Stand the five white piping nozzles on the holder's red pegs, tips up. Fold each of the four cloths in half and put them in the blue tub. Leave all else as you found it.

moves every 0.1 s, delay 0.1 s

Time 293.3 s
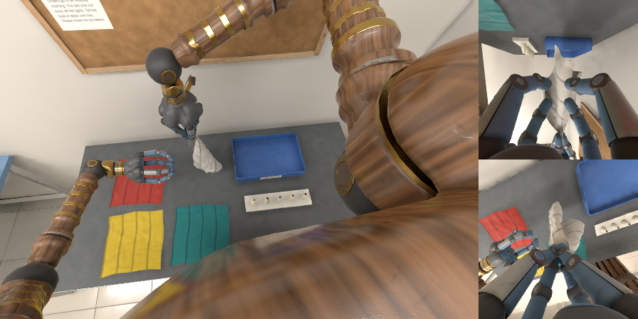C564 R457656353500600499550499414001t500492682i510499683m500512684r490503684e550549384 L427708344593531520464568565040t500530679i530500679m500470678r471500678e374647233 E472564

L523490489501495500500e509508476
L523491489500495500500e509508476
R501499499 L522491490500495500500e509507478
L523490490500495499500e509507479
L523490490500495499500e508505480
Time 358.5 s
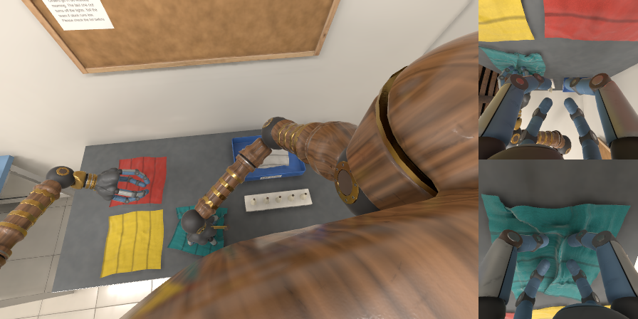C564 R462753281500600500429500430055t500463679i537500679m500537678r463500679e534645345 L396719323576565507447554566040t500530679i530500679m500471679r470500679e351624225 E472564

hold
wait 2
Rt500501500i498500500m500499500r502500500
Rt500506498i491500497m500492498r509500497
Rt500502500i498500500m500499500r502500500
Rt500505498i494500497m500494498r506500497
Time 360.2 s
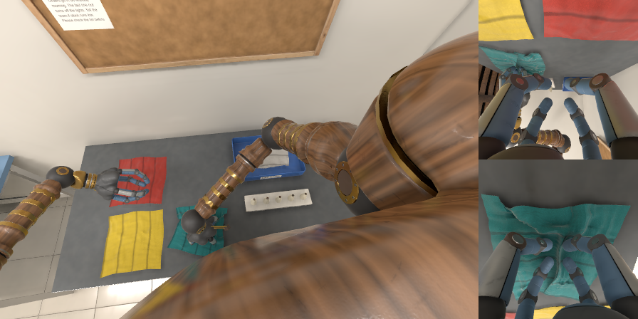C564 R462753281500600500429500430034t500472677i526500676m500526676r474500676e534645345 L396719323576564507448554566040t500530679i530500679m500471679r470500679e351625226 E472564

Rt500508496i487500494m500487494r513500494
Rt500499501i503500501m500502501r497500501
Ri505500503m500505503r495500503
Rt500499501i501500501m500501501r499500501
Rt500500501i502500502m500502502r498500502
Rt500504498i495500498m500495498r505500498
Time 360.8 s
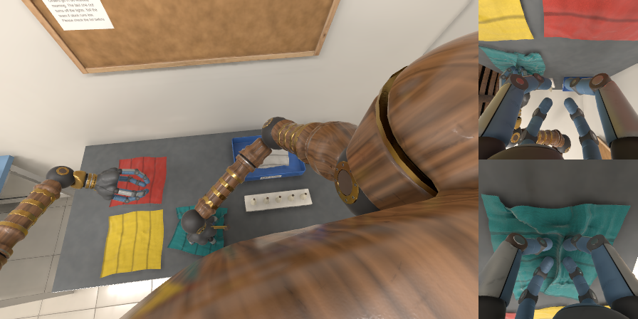C564 R462753281500600500429500430032t500473678i524500677m500525677r476500677e534645345 L396719323576564507448554566040t500530679i530500679m500471679r470500679e351625226 E472564

Rt500508497i489500495m500489495r511500495
Rt500500501i502500501m500502501r498500501
Rt500503499i495500498m500495498r505500498
Rt500496503i506500504m500506504r494500504
Rt500503499i497500499m500497499r503500499
Rt500509496i488500494m500488494r512500494
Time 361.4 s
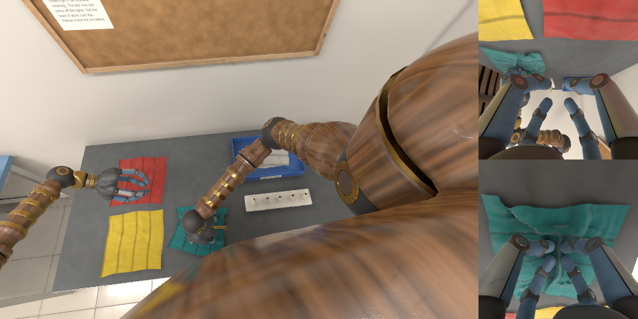C564 R462753281500600500429500430024t500477677i520500676m500520676r480500676e534645345 L396719323576564507448554566040t500530679i530500679m500471679r470500679e351625226 E472564

Rt500502501i501500502m500501502r499500502
Rt500501500i499500500m500498500r501500500
Rt500495503i508500505m500508505r492500505
hold
Ri504500502m500503502r496500502
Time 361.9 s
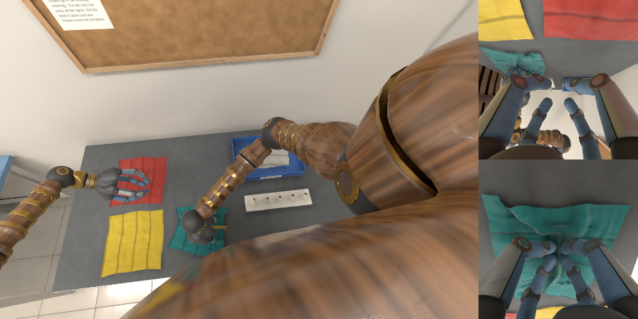C564 R462753281500600500429500430019t500480677i518500676m500518677r482500676e534645345 L396719323576564507448554566040t500530679i530500679m500471679r470500679e351625226 E472564

Rt500504498i494500497m500493497r506500497
Rt500501500i499500500m500499500r501500500
Rt500503499i496500498m500496498r504500498
Rt500508496i487500493m500488493r513500493
Rt500499502i501500502m500501502r499500502
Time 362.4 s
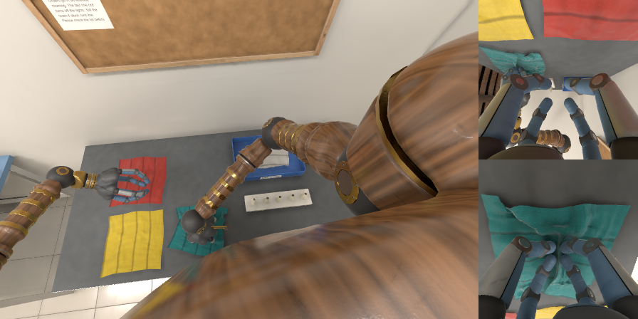C564 R462753281500600500429500430019t500480678i519500677m500518677r481500677e534645345 L396719323576564507448554566040t500530679i530500679m500471679r470500679e351625226 E472564

Rt500501500i499500500m500499500r501500500
Rt500506497i491500495m499490495r509501495
Rt500501501i502500502m500502502r499500502
Rt500502499i496500498m500496498r504501498
Rt500509495i487499492m499486492r514502492
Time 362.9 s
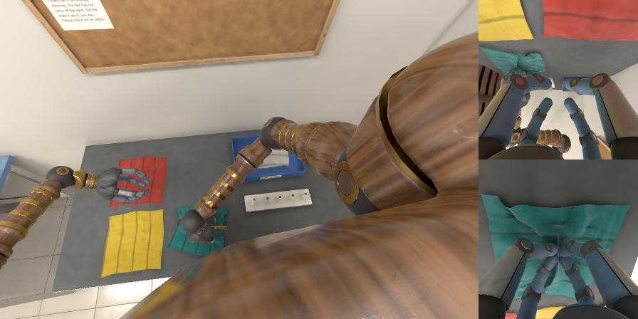C564 R462753281500600500429500430008t500485676i512501675m501513675r487498675e534645345 L396719323576564507448554566040t500530679i530500679m500471679r470500679e351625226 E472564

Rt500515491i478500486m500477486r522501486
Rt500514492i479499487m498478486r521502486
Ri479499487
Ri479499486r521503486
Rt500514491
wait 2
R502498500
R502495500
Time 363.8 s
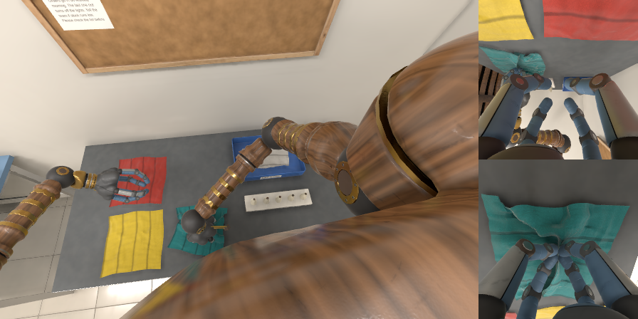C564 R462753281500600500429500430005t500487676i511501675m502511675r489497675e534645345 L396719323576564507448554566040t500530679i530500679m500471679r470500679e351625226 E472564

R501490499
R501486499
R501484499
R501484499
R501485500
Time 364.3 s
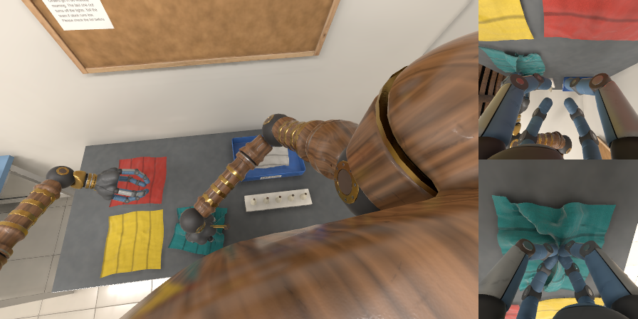C564 R462747281500600500429500430005t500487676i511501675m502511675r489497675e535643347 L396719323576564507448554566040t500530679i530500679m500471679r470500679e351625226 E472564

R502485500
R502488500
R501493499
R501497499
hold
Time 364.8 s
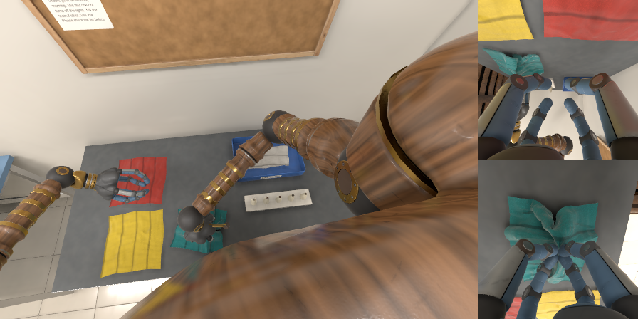C564 R462741281500600500429500430005t500487676i511501675m502511675r489497675e535641349 L396719323576564507448554566040t500530679i530500679m500471679r470500679e351625226 E472564

hold
R501497500
R501494500
R501490500
R501487500500499500500
R501484501
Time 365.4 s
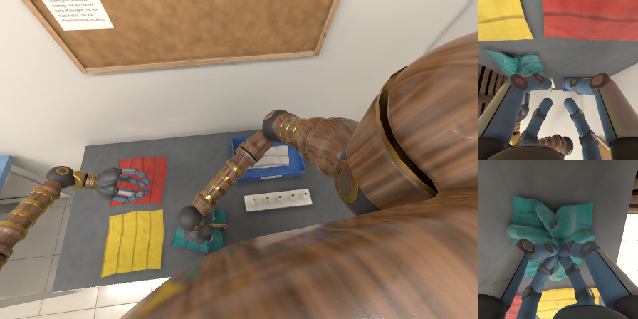C564 R462738281500600500429500430005t500487676i511501675m502511675r489497675e535641350 L396719323576564507448554566040t500530679i530500679m500471679r470500679e351625226 E472564

R502480501
R502476501
R501472500500499500500
R501468501
R501465502500499500500
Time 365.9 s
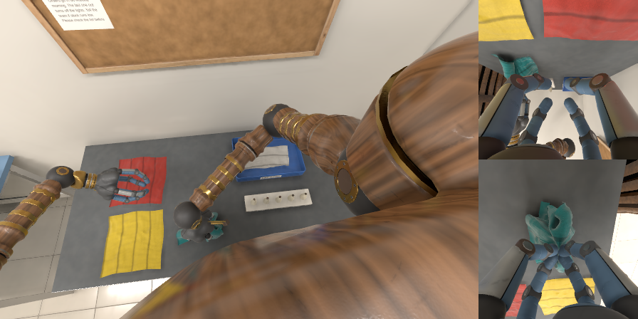C564 R462727281500600500430500429005t500487676i511501675m502511675r489497675e535637353 L396719323576564507448554566040t500530679i530500679m500471679r470500679e351625226 E472564

R500464504500499500500
R500463506
R500464511501499499500
R500465514501498499500
R499468520500498500500
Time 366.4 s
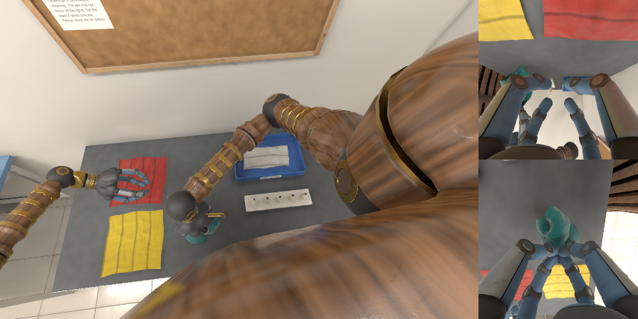C564 R461707285500600500431500428005t500487676i511501675m502511675r489497675e534631358 L396719323576564507448554566040t500530679i530500679m500471679r470500679e351625226 E472564

R498472524
R497476529500499500500
R497479531
R497482533500499500500
R497484534
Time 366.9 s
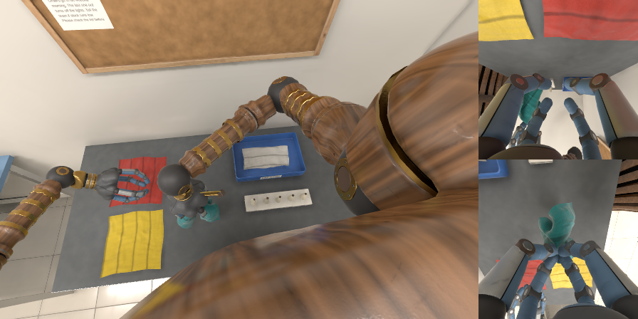C564 R459692298500600500433500426005t500487676i511501675m502511675r489497675e538621366 L396719323576564507448554566040t500530679i530500679m500471679r470500679e351625226 E472564

R497485535500499500500
R497485535501498500500
R497485533
R497486532500499500500e509481510
R497487530e508482509
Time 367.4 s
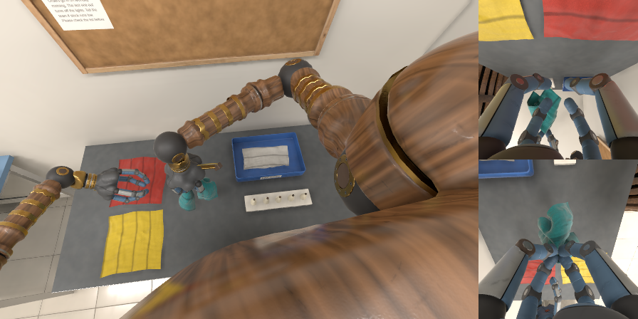C564 R457684317500600500435500424005t500487676i511501675m502511675r489497675e545612372 L396719323576564507448554566040t500530679i530500679m500471679r470500679e351625225 E472564

R498488526
R499490522501499500500
R499491519
R499492516
R500494512
